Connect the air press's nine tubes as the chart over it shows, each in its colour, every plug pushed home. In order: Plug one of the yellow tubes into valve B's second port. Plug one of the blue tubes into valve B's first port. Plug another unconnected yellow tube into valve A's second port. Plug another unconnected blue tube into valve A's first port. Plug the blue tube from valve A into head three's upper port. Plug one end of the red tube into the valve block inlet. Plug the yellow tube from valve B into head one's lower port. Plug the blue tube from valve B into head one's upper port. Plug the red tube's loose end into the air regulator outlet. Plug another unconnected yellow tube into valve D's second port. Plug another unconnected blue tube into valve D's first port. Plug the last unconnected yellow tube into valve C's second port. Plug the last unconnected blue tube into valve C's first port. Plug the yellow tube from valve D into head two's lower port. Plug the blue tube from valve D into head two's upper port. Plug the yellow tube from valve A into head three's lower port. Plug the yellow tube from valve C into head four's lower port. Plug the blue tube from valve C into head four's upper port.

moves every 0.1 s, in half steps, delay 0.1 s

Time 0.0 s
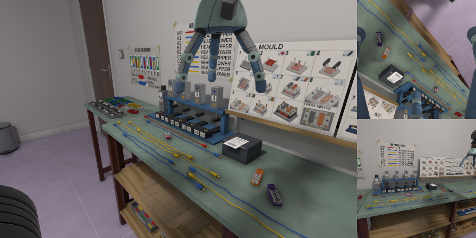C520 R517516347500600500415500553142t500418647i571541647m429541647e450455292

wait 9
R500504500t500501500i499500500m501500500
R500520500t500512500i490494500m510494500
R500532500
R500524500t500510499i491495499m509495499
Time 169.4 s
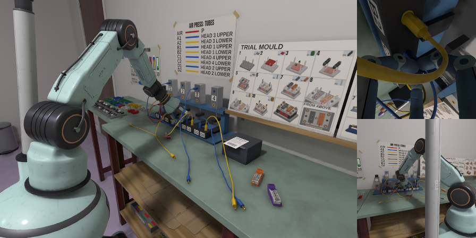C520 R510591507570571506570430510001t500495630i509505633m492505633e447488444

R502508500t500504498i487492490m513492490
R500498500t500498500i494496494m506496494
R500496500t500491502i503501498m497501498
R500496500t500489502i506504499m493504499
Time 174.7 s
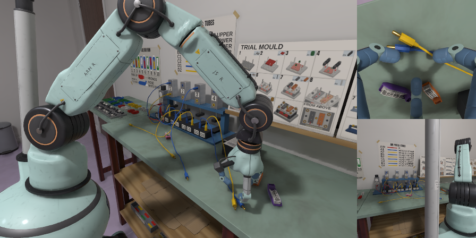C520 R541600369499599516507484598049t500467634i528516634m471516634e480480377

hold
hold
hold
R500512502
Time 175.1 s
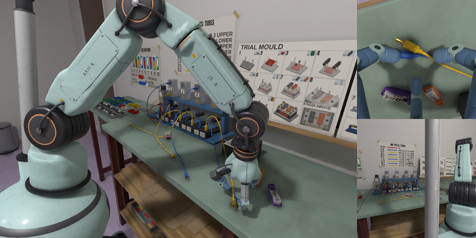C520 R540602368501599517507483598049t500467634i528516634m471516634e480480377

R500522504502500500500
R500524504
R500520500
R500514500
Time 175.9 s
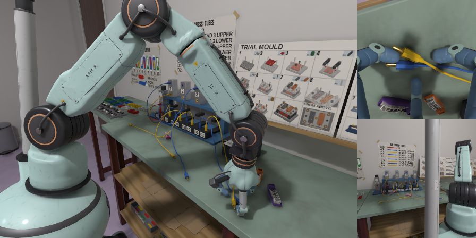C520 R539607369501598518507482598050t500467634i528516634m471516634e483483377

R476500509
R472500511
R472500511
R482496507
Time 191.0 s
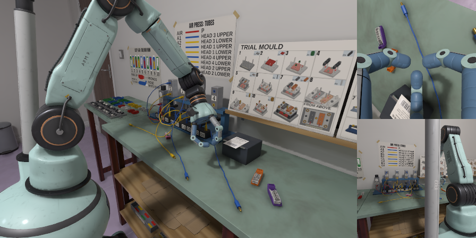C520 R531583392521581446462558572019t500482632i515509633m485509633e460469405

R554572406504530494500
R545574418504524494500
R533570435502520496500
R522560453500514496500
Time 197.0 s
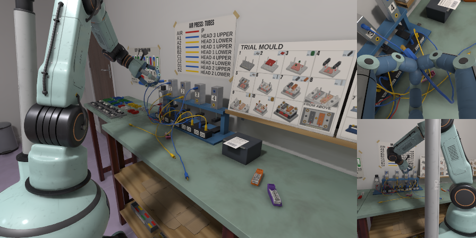C520 R475538490583555492456557430001t500493630i509503633m492503633e427464419

R523538621490466490500
R539540615492470490500
R549540610492474490500
R554536594494478492500
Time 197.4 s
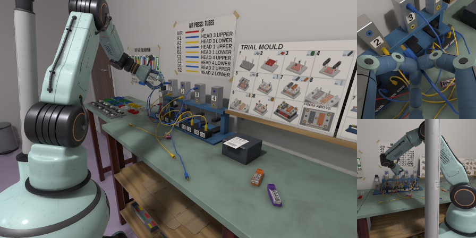C520 R483545516587549505476552418001t500493630i509503633m492503633e428475436

R557530578496482494500
R550522558498486494500
R540518540498490496500
R523512521500494498500
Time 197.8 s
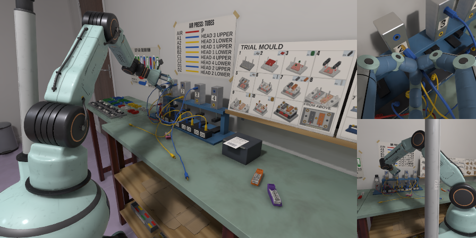C520 R493550529588546512486550415001t500493630i509503633m492503633e432483445

hold
hold
hold
hold
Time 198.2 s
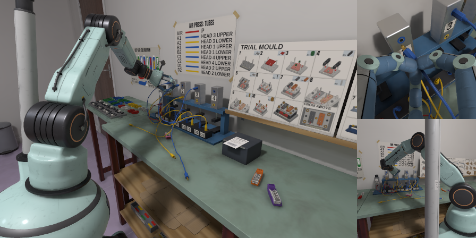C520 R494550530588545513487551415001t500493630i509503633m492503633e432484445

hold
R504500502500502500500
R506500504498504502500
R508502504496504504500
R508502504496504504500
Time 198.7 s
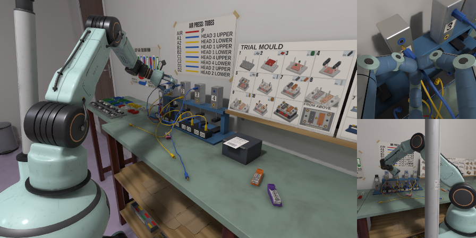C520 R495550530588547511484549414001t500493630i509503633m492503633e433485446

R508502504498506502500
R508502504498506502500
R508502506
R508500508
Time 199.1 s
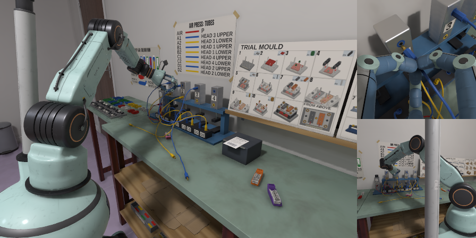C520 R497551531587548507480547414001t500493630i509503633m492503633e433487448

R508500506
R508500506
R508500506
R510500508
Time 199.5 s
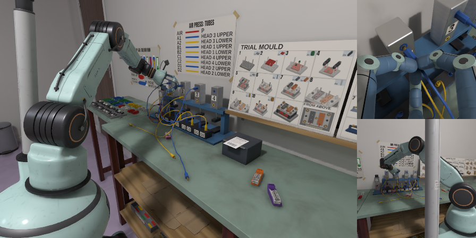C520 R499551532587548507480547414001t500493630i509504633m492503633e434489449

R512500510
R510502510
R512500510t500506497i486493489m515493489
R514502511
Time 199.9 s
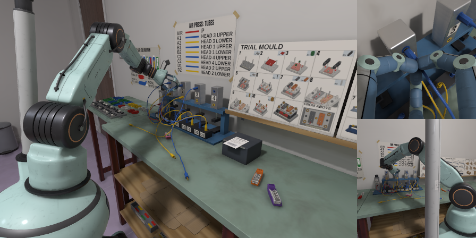C520 R500550533587548507480547414001t500494630i509505633m492504633e434490450

R516502511
R516502511
R514502509
Rm515491488
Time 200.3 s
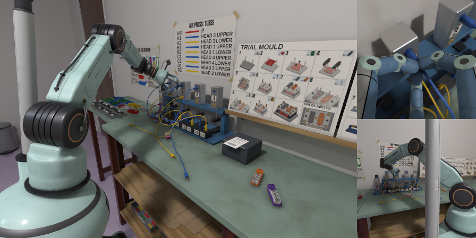C520 R501550534587548507480547414001t500495630i509506633m492505633e435491451

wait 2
R506502504t500503497i487492490m514491489
R498500500t500498500i494496494m506496494
R496500500t500491502i502501498m497501498
R496500498t500489503i506504500m493504500
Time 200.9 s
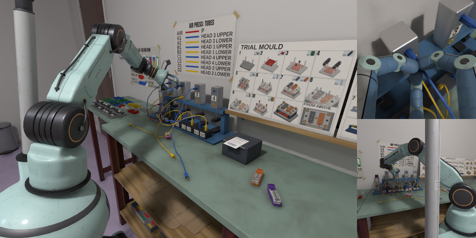C520 R501551534587548507480547414002t500493630i509505632m492504633e434490450

R494500496t500489503i506504501m493505501
R490496494
R472486495t500498500i502501500m498501500
R450472496500502502500t500501500
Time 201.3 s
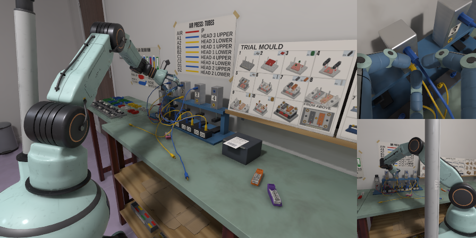C520 R497549533587548507481548414020t500481633i515509633m485509633e433488449

R426456491506508504500
R407444482510514508500
R398442462516520511500
R402446442521528515500
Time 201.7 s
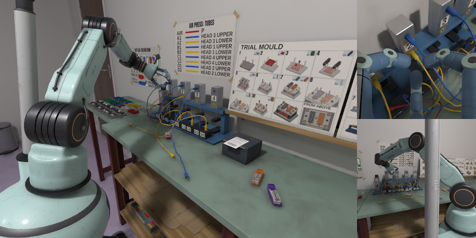C520 R481540530586552504473552419019t500483633i515509632m485508633e426481444

R420456413525536517500
R450472392525542517500
R493494378527548517500
R531516377529552517500
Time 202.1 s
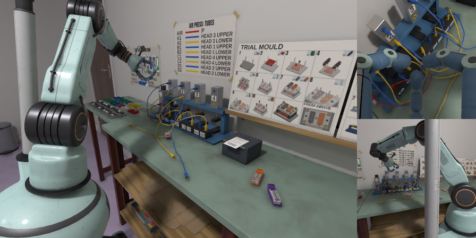C520 R466532510578562493447561441019t500483633i515509632m485508633e424469429

R551534386529554515500
R556548394527558513500
R550566400524562511500
R540578408524562507500
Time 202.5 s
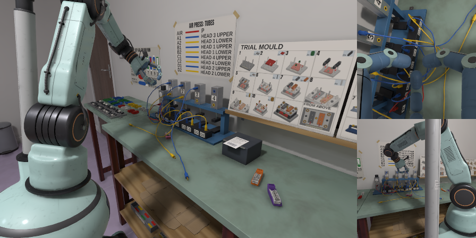C520 R476541485566572478425563482019t500483633i515509632m485508633e431464418

R531588417522562503500
R523596419520562503500
R517604425518562501500
R515612425518562499500
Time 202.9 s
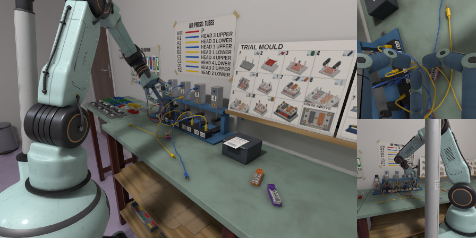C520 R482562466550579463425560528019t500483633i515509632m485508633e436466419

R515614427514558495500
R515612431512552496500
R514604441510542496500
R514590451506534496500
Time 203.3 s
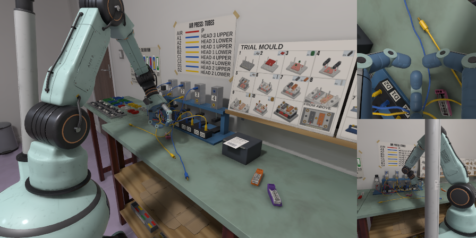C520 R485587450534582454447558562019t500483633i515509632m485508633e444473426

R513572463504524498500
R511554474502514498500
R505530486502508500500
R502508496
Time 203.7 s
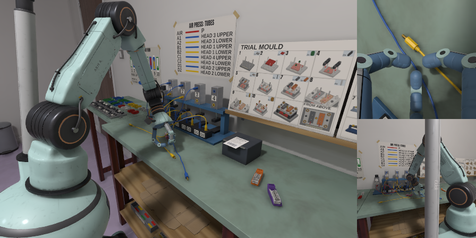C520 R487601443528582450459557571019t500483633i515509632m485508633e450478431

hold
hold
R507510486498498498500
R513522471
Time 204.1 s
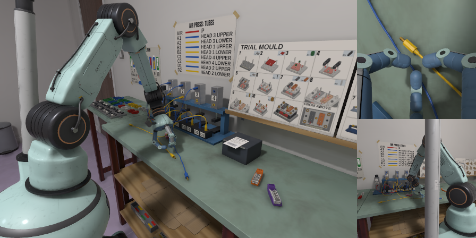C520 R487602442528582451459557572019t500483633i515509632m485508633e450478431

R513524471
R509520480
R506514492
R502510498
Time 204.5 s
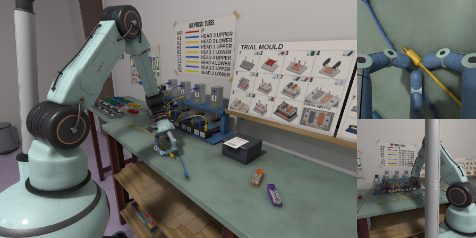C520 R490607437529582450459558571019t500483633i515509632m485508632e453480432

R500508498
hold
Rt500505500i496498501m504499501
hold
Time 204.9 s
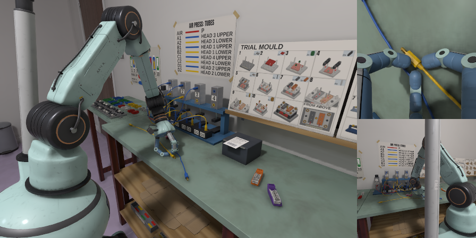C520 R490607437529582451459557571018t500483633i515508632m485507632e453480432

R502504498498502500500t500505500i496498501
Rt500500499i495498500m505499500
Rt500499500i499500500m505499500
Ri499500499m505499500
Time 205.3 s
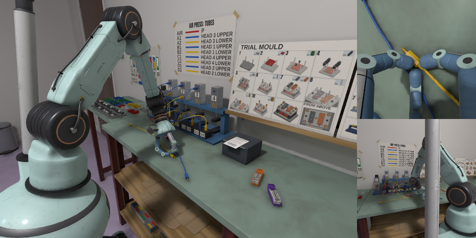C520 R490607437529582450460557571010t500487632i511506634m488505633e453480432

R500504496m506499499
Rt500501500i498499499m502501499
Rt500504498i494497497m506498496
hold
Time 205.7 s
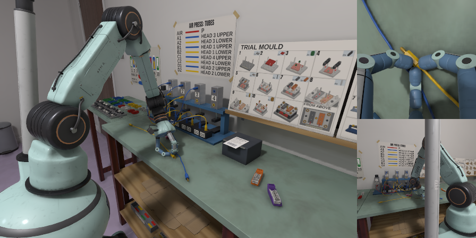C520 R490607437529582450460557571009t500486633i510506633m489504633e453480432

R500502498
R500496498
R500484498t500502499i495497496
R500466498t500502499i494497496m507498496
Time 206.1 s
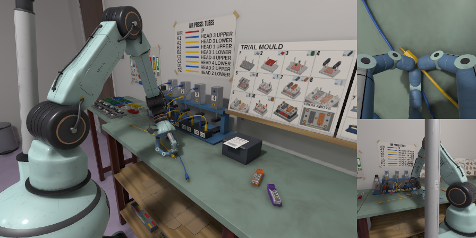C520 R490606437529582450460558571005t500489631i509505633m490504632e453479431

R500464500t500503498i493497495m507498495
R500482500i492497495m508497495
Rt500503498i491496494m509497494
Rt500503499m509497494
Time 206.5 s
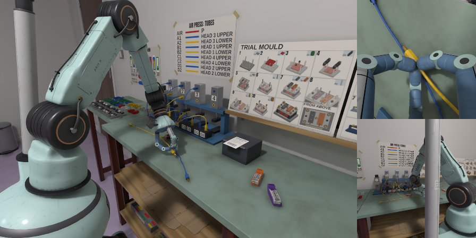C520 R490601437529582450460558571002t500491629i509503632m491503632e451477428

Ri491496494m510497494
R498486504500498500500
R496464512500494500500i490496493
R491438520496486502500t500503499
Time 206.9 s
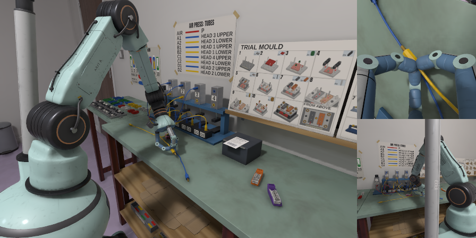C520 R490599437529582450459558571002t500492630i509503632m491502632e449475426

R485412533492472504500
R482398543488458504500i489496493m511496493
R478394551484448505500t500504498i488495491m512496491
R474398559482442505500t500505497i487494490m514495490
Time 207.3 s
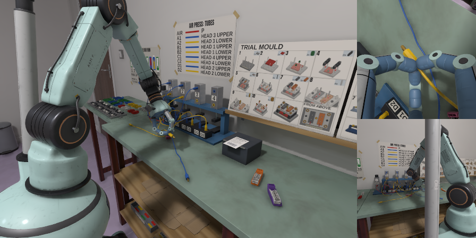C520 R486576447541579455438561550001t500492630i509503633m491503633e440466418

R473410563480440505500t500506496i486494489
R475424567476440503500t500506497
R475432573474440501500m514494489
R481444579474442499500
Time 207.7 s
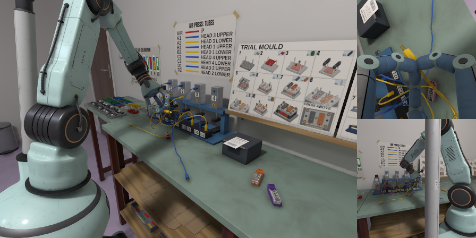C520 R481558462558574464423564507001t500493630i509503633m491503633e433463414

R489456584472442497500
R502474592470442495500
R514498594470446493500
R530518593470446489500
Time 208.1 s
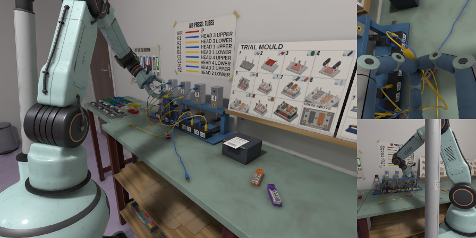C520 R481552479571566475430563467001t500493630i508503633m491503633e431467423

R542536590467446487500
R559546582467448487500
R579550573467450485500
R590548558469454485500
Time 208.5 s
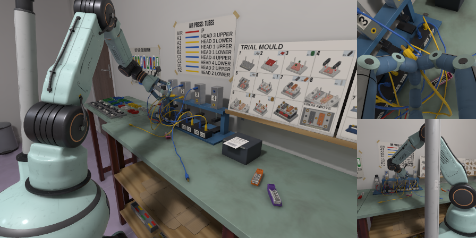C520 R492559498583555489455554429001t500493630i508503633m491503633e434476436

R590544540475464487500
R581534523484474491500
R565524511490482492500
R542514504494490494500
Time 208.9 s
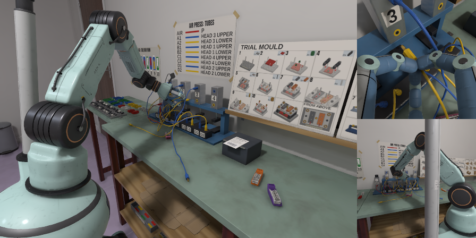C520 R510566506588547501478543412001t500493630i508503633m491503633e441483441

R518508501
R504502500500498500500t500503498i489495492m511496492
hold
hold
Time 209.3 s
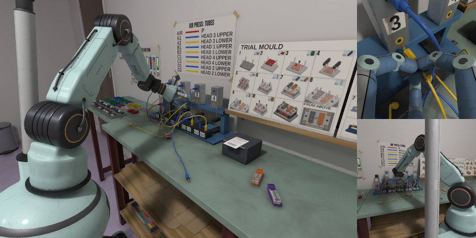C520 R514568507589546502481541411001t500493630i508503633m491503633e442484442

hold
hold
R502502502
R506502502
R508502504
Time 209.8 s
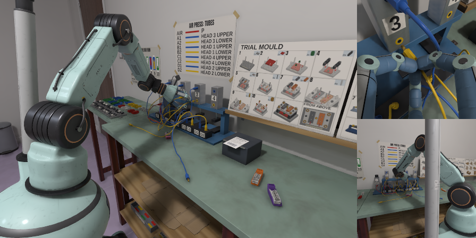C520 R514568507589546502481542411001t500493630i508503633m491503633e442484442

R506502504
R506502504
R506502504
R506500504
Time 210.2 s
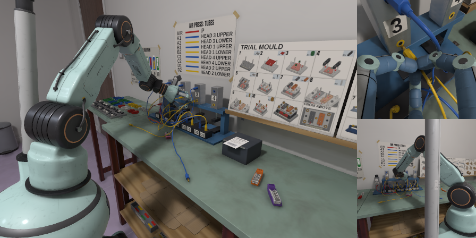C520 R516568508589546502481541411001t500493630i508503633m491503633e443485442

R508500506
R508500506
R508502506
R508500506
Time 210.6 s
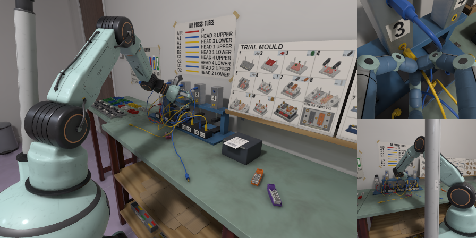C520 R517568509589546502481541411001t500493630i508504633m491503633e444486443

R508500508t500504498i487494491m513495491
R510500510t500505497i486493490m514494490
R512502510t500506497i486493489m515494489
R512500510
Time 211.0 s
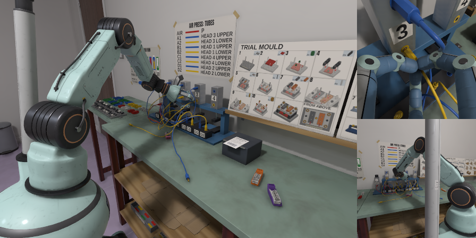C520 R518568510589546502481541411001t500494630i508504633m491504633e444487444

R514500511i485492489
R516502511
R518504511
R514502509
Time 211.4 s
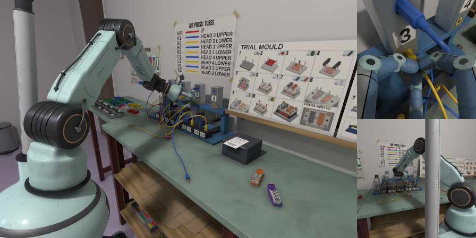C520 R519568511589546502481542411001t500495630i508505633m491505633e445488444

Rm515492488
R514504509
hold
Rt500504497
R508504506t500502498i488492491m512493491
R502502500t500495501i496497496m504498496
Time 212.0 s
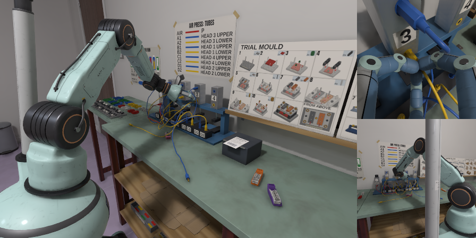C520 R519568511589545502481542411001t500495630i508505633m491505633e445487444

R498502498t500489503i505502499m496503499
R498500498t500489503i507504500m494505500
R496500496t500490503i507505500m493506500
R494500494t500496501m496503500
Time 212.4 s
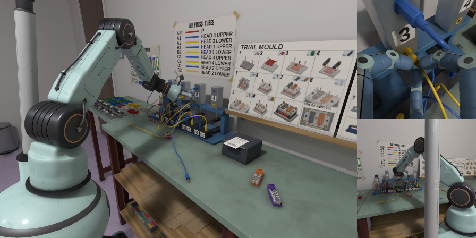C520 R519568510589546503481542411019t500482633i515508632m485509632e444487444

R478490497t500499500i501501500
R458478498t500501500
R438464497512512508500
R424458493527526519500
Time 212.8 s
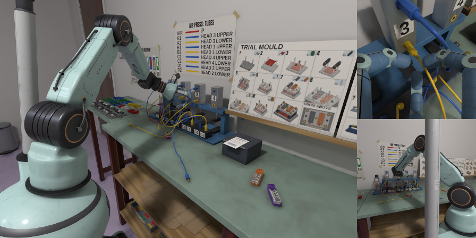C520 R508562509587549501474547415019t500482633i515509632m485509632e440482441

R423462489535536525500
R429468487539542526500
R433478485541546526500
R439490482539548524500
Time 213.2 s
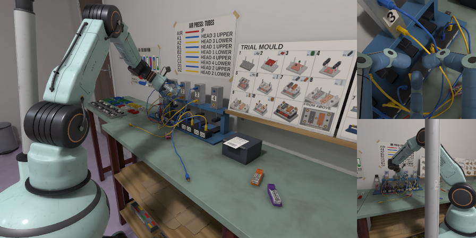C520 R494557506577564493446559440019t500483633i515509632m485509632e435476436

R443498482537550525500
R445502482535552525500
R449504482535552523500
R453506482533552521500
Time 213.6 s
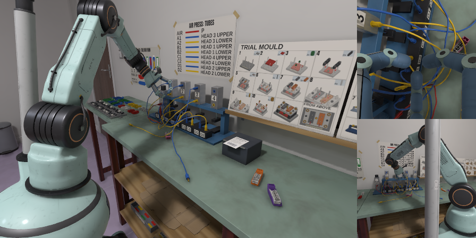C520 R481558502561578487421559482019t500483633i515509632m485509632e433473433

R455506484531554519500
R455508484529556519500
R457508484527558519500
R459508484525558519500
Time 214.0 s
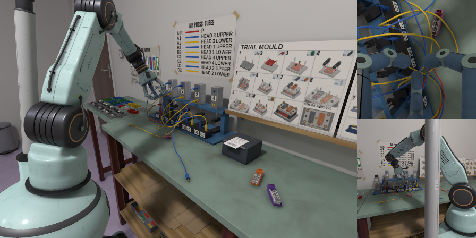C520 R470560498541590484418544536019t500483633i515509632m485509632e433471430

R461510486523558517500
R463510485521558517500
R461510486521560517500
R461510486519560517500
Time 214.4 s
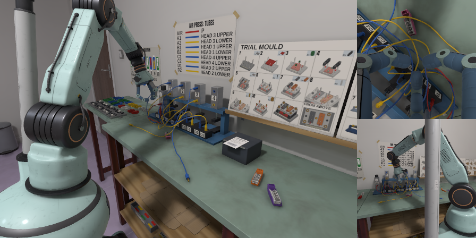C520 R462562495525596485435528571019t500483633i515509632m485509632e434469426

R463510487515560515500
R463510487513560515500
R461510488513562515500
R462510492513562515500
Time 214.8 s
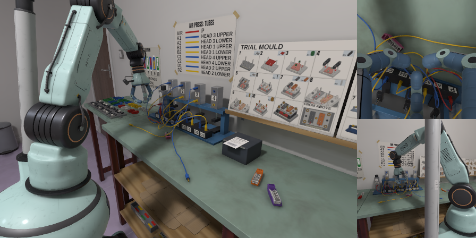C520 R453564492507599488472513595019t500483633i515509632m485509632e434467423

R464512491511560516500
R464512493507560516500
R462512498505562518500
R460514500505562518500
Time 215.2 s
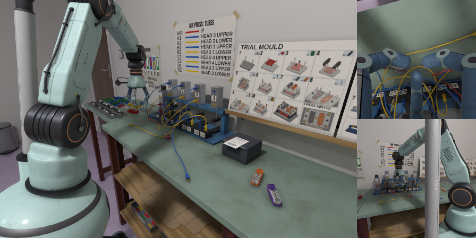C520 R443568491489599496524507597019t500483633i515509632m484509632e435466420

R462516502505562516500
R462516506503562516500
R466516511501560518500
R469518517499562518500
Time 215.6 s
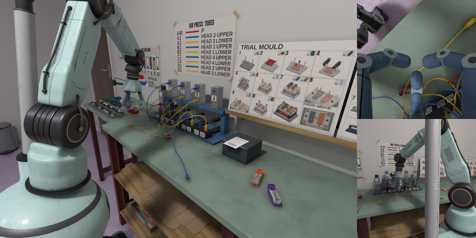C520 R434571494477597505565511575019t500483633i515509632m484509632e435465418

R471518525497562518500
R473518529497560520500
R479520533497560520500
R485522535497560520500
